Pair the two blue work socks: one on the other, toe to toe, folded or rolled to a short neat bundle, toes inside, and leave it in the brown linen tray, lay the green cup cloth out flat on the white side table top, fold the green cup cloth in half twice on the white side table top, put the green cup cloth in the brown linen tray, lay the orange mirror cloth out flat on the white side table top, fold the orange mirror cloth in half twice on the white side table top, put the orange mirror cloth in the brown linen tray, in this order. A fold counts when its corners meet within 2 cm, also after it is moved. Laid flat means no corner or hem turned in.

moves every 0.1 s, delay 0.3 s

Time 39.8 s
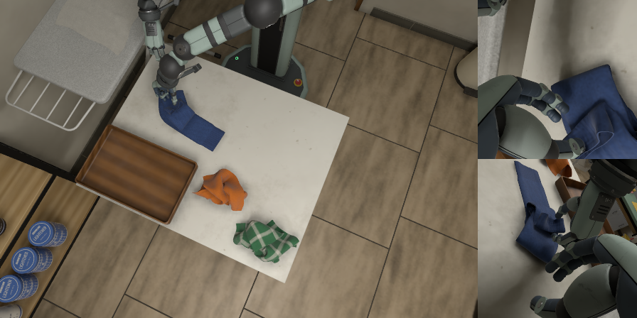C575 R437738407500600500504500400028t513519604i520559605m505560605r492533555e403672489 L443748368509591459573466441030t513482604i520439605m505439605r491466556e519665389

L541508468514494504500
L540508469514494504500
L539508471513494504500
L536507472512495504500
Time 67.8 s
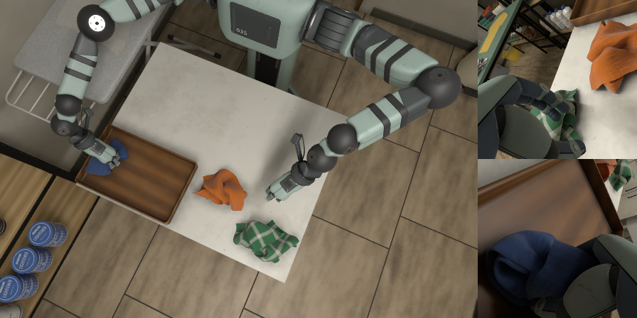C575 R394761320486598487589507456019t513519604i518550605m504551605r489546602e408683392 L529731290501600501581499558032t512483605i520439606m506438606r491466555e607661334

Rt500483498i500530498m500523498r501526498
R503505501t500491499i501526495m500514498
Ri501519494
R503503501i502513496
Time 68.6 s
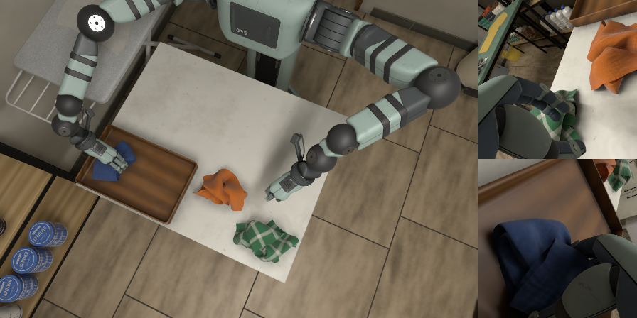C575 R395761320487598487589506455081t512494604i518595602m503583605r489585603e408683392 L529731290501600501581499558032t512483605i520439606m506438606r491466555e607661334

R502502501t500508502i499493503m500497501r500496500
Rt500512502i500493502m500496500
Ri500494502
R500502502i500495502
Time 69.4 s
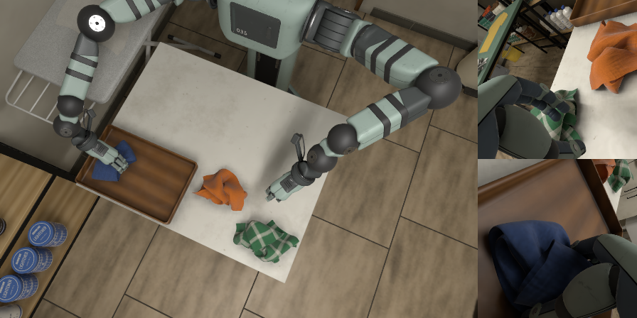C575 R396761319487598487589506456064t513506606i517587605m503579605r490580603e408683392 L529731290501600501581499558032t512483605i520439606m506438606r491466555e607661334

Rt500497499
hold
Rt500498499i501499500m500501500
Rt500493499i501503499m500506500r500506499
Rt500485496i501509496m500516497r500514497
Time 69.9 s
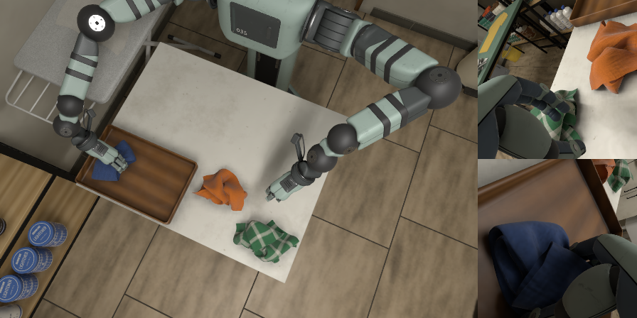C575 R396761319487598487589506456067t512502605i517586605m503577605r490577603e408683392 L529731290501600501581499558032t512483605i520439606m506438606r491466555e607661334

Rt500482495i501513494m500518496r500517496
Rt499485494i501511493m501517494r500515496
Rt500491496i500510493m501513495r500510496
Ri500507493m501507497
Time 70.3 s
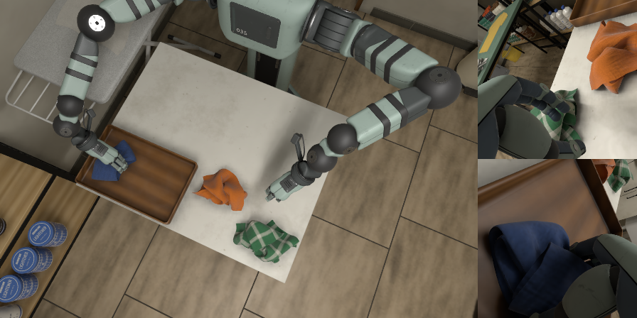C575 R396761319487598487589506455081t513491603i517590604m503587604r490587601e408683392 L529731290501600501581499558032t512483605i520439606m506438606r491466555e607661334

Ri500503498m500501500
Ri500499501m500498501
hold
hold
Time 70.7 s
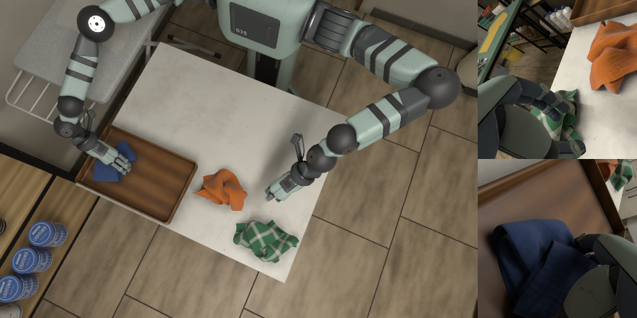C575 R396762320486598488589507455081t512480598i518601596m504602598r489599597e408683392 L529731290501600501581499558032t512483605i520439606m506438606r491466555e607661334

R501498501
R502498500
R503498500
R503496500
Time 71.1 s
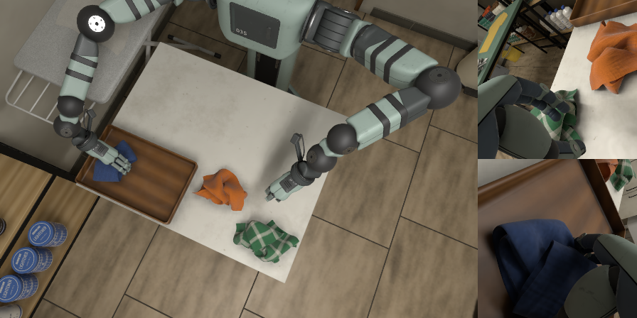C575 R396762319486598488589507455081t513479598i518599598m504600599r489600596e408682392 L529731290501600501581499558032t512483605i520439606m506438606r491466555e607661334

R502489501
R502481501
R502472501
R503466501
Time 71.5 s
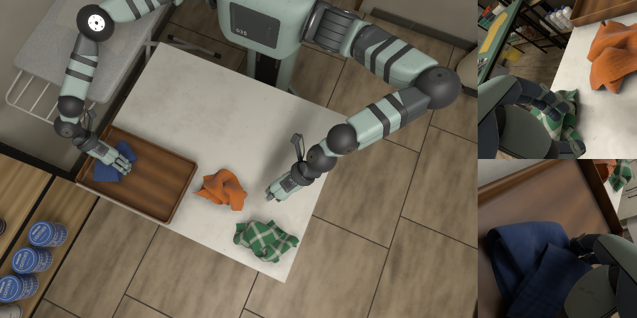C575 R397760319486598488589507455081t513479598i518599598m504600599r489600596e408681392 L529731290501600501581499558032t512483605i520439606m506438606r491466555e607661334

R509465501500502499500
R517467502500504497500e497485510
R530472503500508495500
R541478504500511493500
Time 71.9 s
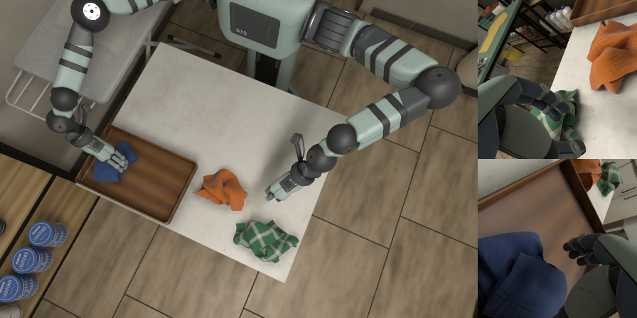C575 R398747319486598488589507455081t513479598i518599598m504600599r489600596e407672395 L529731290501600501581499558032t512483605i520439606m506438606r491466555e607661334

R549482505500513492500
R551484506500513492500
R552485506499513492500
R553486505498513491500
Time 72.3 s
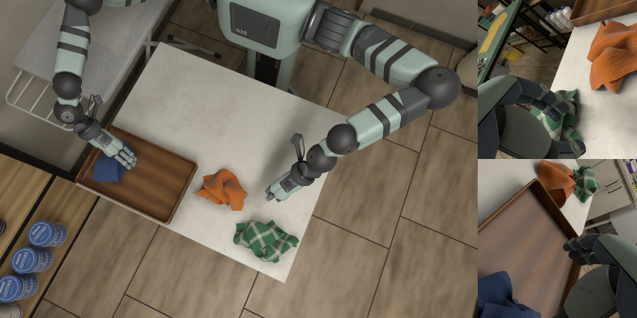C575 R414738320494599489582499442081t513479598i518599598m504600599r489600596e403669404 L529731290501600501581499558032t512483605i520439606m506438606r491466555e607661334

R552486505497513491500
R552486505497513492500
R550487506497513492500e499504501
R547488505497511493500e500503497
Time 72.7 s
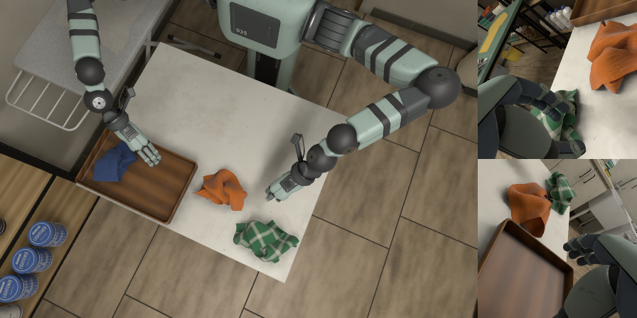C575 R436732322503599487568488428081t513479598i518599598m504600599r489600596e401669410 L529731290501600501581499558032t512483605i520439606m506438606r491466555e607661334

R536491505498509494500
R526492503498506496500
R513496502499503498500
hold
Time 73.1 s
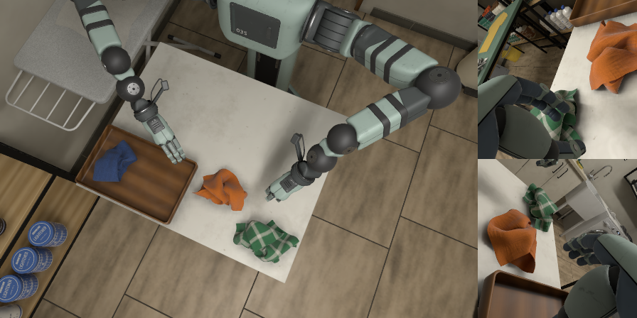C575 R456727324510598482554479418081t513479598i518599598m504600599r489600596e401669410 L529731290501600501581499558032t512483605i520439606m506438606r491466555e607661334

hold
hold
hold
hold
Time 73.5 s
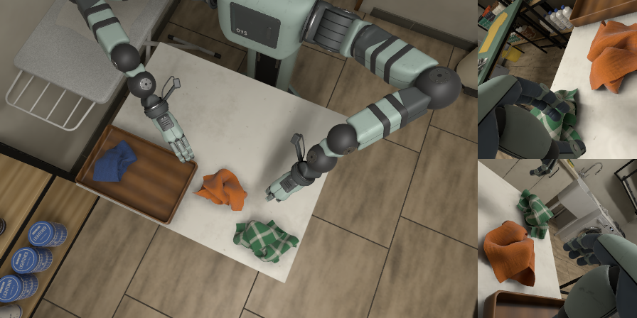C575 R459726324512597481551478417081t513479598i518599598m504600599r489600596e401669409 L529731290501600501581499558032t512483605i520439606m506438606r491466555e607661334

R499500500
hold
hold
hold
Ri500499501
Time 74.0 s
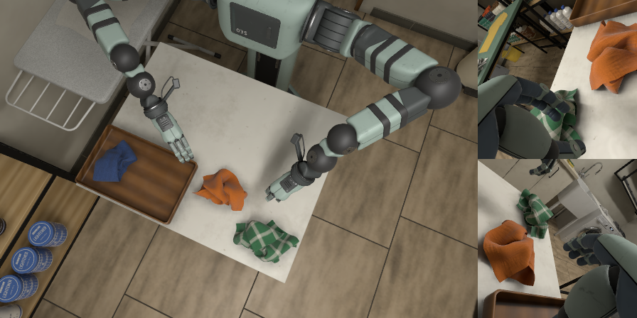C575 R459726324512597481551478417081t513479598i518599598m504600599r489600596e401669409 L529731290501600501581499558032t512483605i520439606m506438606r491466555e607661334

Rt500502501i501497502m500498501r500493502
Rt500506503i502494504m501495503r500464502
Rt502508505i502492506m501492505r501440481
Rt501508504i501493504m501492504r502447463
Rt500505503m501494503r502471463
hold
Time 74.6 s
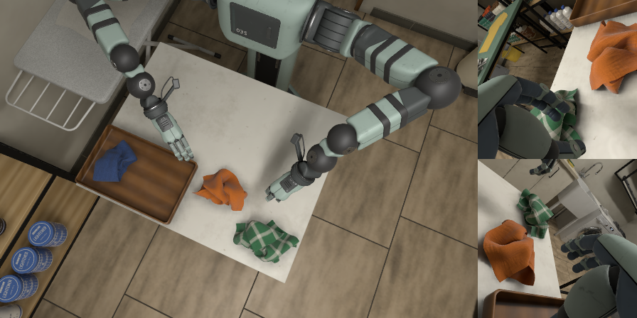C575 R459726324512597481551478417081t513484601i519595602m504596602r490562597e401669409 L529731290501600501581499558032t512483605i520439606m506438606r491466555e607661334

hold
Rr500500495
Rr500500496 B500504500
B500516500
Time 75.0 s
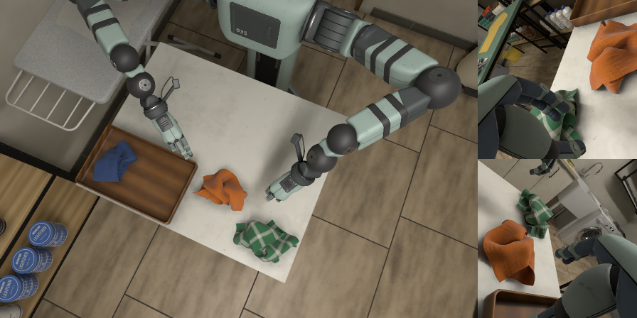C575 R459726324512597481551478417081t513489603i519587605m505590605r492533560e401669409 L529731290501600501581499558032t512483605i520439606m506438606r491466555e607661334

R501499501 B501531500
B502544500
B502547500
B501541500
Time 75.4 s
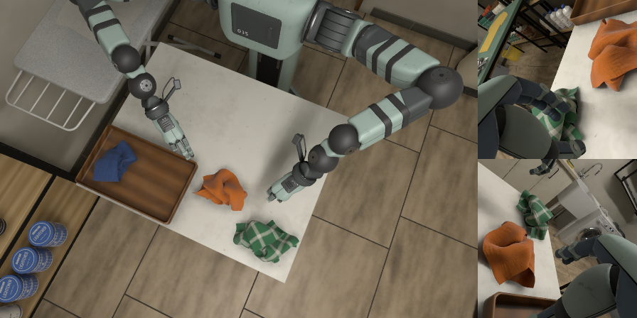C575 R462726322512597481551477417081t513489603i519587605m505590605r492533556e407669407 L532730288501600500581499558032t512483605i520439606m506438606r491466555e612661332

B501527500
hold
hold
hold
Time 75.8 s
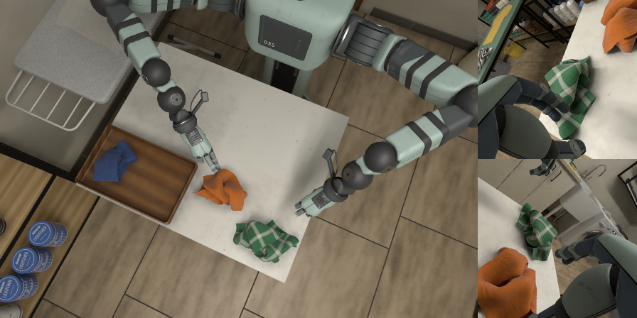C575 R481726312511598481552478417081t513489603i519587605m505590605r492533556e422669399 L551732279500600501581499559032t512483605i520439606m506438606r491466555e628661324

hold
hold
hold
hold
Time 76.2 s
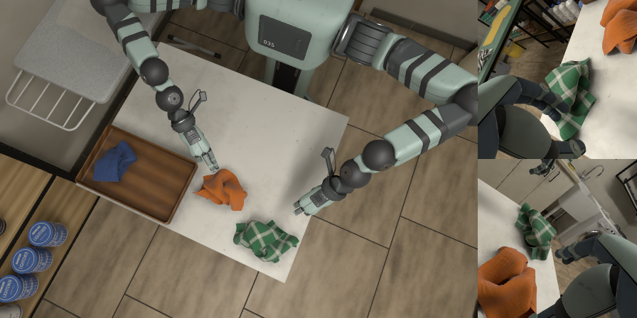C575 R477726314512597481551477417081t513489603i519587605m505590605r492533556e421669400 L548731280501600500581499558032t512483605i520439606m506438606r491466555e627661324

hold
hold
hold
R501499501 L493501494501498499500t500499500
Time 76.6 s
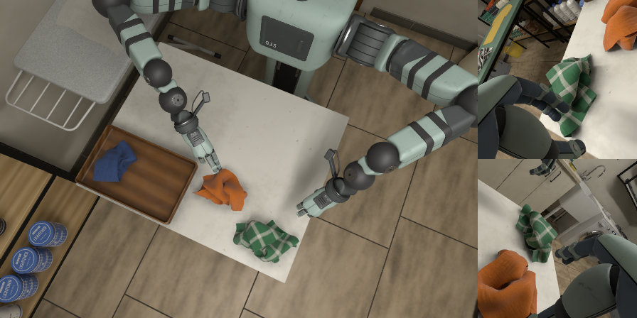C575 R479726313512597481551478417081t513489603i519587605m505590605r492533556e422669399 L549731280501600501581499558032t512483605i520439606m506438606r491466555e628661324

R502499501 L485503486502496497500t500502500i500497500m500498500
R502500500 L475505478503494496500
R501500501 L467506473504492495500
R501500501501501500500 L464506471504491495500
